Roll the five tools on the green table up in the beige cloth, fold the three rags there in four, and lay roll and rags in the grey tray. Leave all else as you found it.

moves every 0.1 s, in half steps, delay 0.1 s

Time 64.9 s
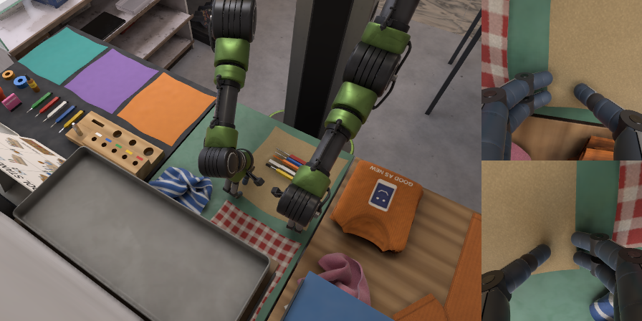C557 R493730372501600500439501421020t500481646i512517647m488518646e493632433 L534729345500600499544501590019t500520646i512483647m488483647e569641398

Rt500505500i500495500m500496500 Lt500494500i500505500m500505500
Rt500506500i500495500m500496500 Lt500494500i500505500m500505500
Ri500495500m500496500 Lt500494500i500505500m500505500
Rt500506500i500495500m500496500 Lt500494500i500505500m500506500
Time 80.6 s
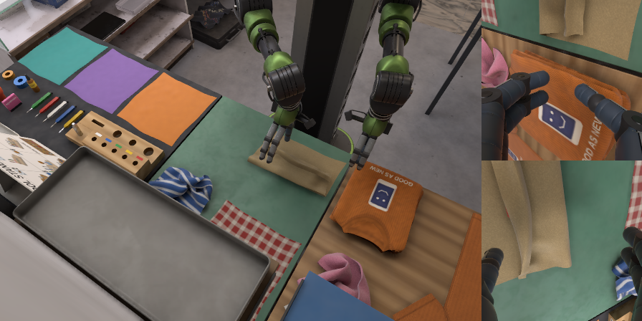C557 R521712393481592465450460423126t500428646i512570647m488571646e505657481 L577712380471581449541559570026t500522645i512479646m488479646e608652479

R506502452513500492500 L505496471507500498500
R504502455515500494500 L505496474507500498500
R504502458515498494500 L507494475508500496500
R505502461513498492500 L509492474508498496500
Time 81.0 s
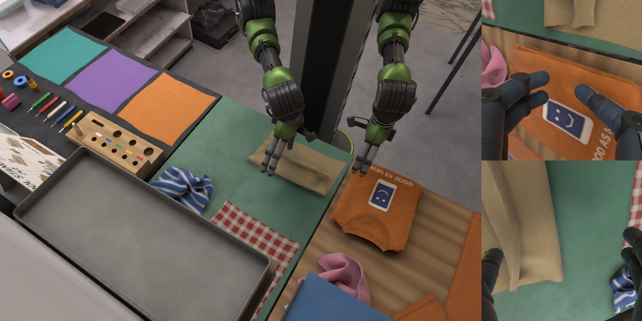C557 R522713385485595474448469420126t500428646i512570647m488571646e507654469 L578712375473584453541555573026t500522645i512479646m488479646e605655472

R505504461513498492500 L508494473506498495500
R505506464513500492500 L509494472506498495500
R507506465512500494500 L509494474505500496500
R507508468512500494500 L511492473
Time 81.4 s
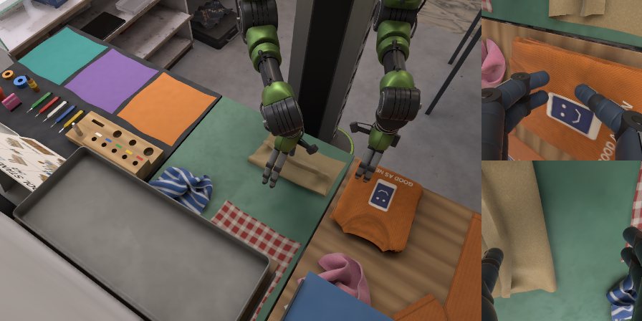C557 R523714378489598482448479417126t500428646i512570647m488571646e508650458 L579711370476586456542550575026t500522645i512479646m488479646e603657465

R506510469509500494500 L511494476
R505512471509500494500 L511492476
R503514472509500494500 L512492474
R505516474509500494500 L515490474
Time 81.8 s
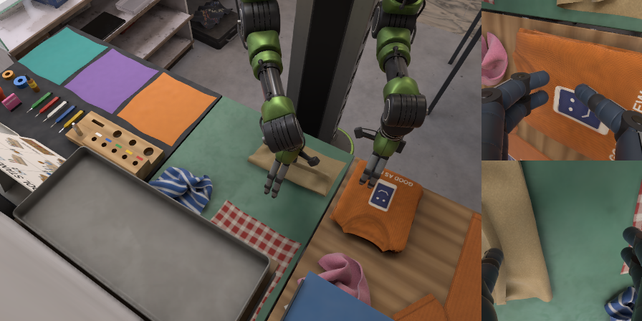C557 R524717372492599488447486416126t500428646i512570647m488571646e508644448 L581710366476587457543549576026t500522645i512479646m488479646e601658461

R507518475509500494500 L515490474
R507518478508500493500 L514490475
R504510485506500495500 L509492484
R501504496
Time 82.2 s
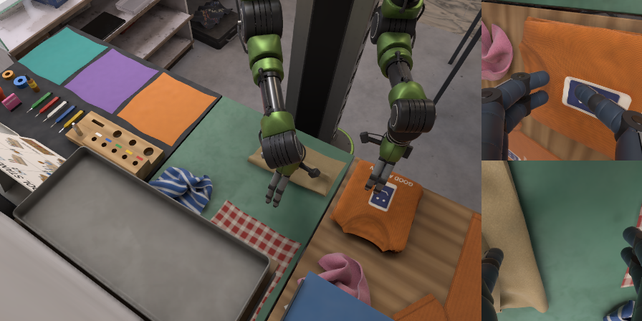C557 R525720368496600494447492416126t500428646i512570647m488571646e509637438 L584709361476587457543549576026t500522645i512479646m488479646e600658457

hold
hold
hold
hold
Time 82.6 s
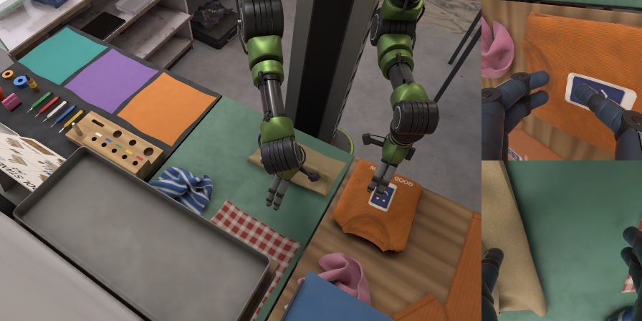C557 R525720367496600495447494416126t500428646i512570647m488571646e509636437 L584708360476587457543549576026t500522645i512479646m488479646e600658457

hold
R499508502
R500516503501500498500
R499522504504500498500
R501520506505500496500
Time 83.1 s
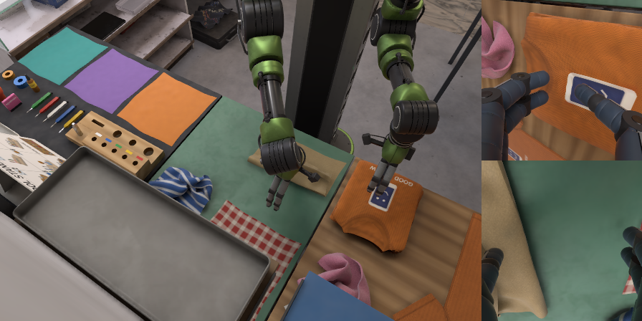C557 R525722367497600495447494416126t500428646i512570647m488571646e509634435 L584708360476587457543549576026t500522645i512479646m488479646e600658457

R501516506505500496500
R502510507505500496500
R503504510
R505500514
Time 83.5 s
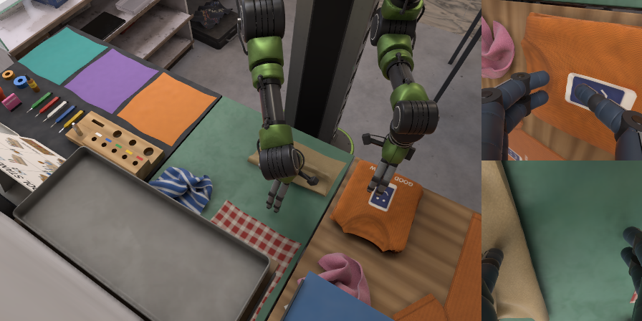C557 R526725368498600498447498415126t500428646i512570647m488571646e509631431 L584708360476587457543549576026t500522645i512479646m488479646e600658457

R507500518
R509498522
R512500524
R512498527
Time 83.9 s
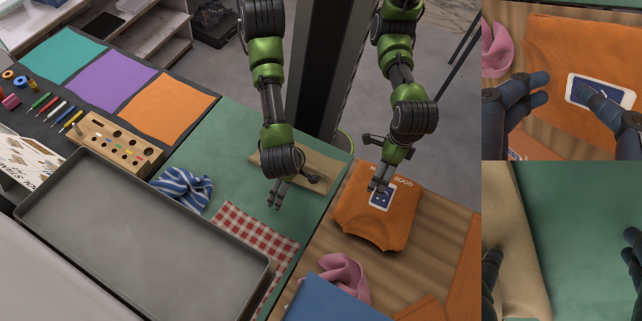C557 R527725370499600499447499415126t500428646i512570647m488571646e509633434 L584708360476587457543549576026t500522645i512479646m488479646e600658457

R515498529
R516498532
R516500532
R514500531
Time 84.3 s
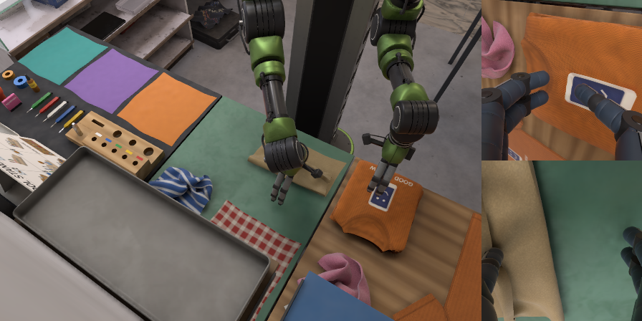C557 R530725375499600499447499415126t500428646i512570647m488571646e510640442 L584708360476587457543549576026t500522645i512479646m488479646e600658457

R514500531
R514498528
R512500527
R512502524
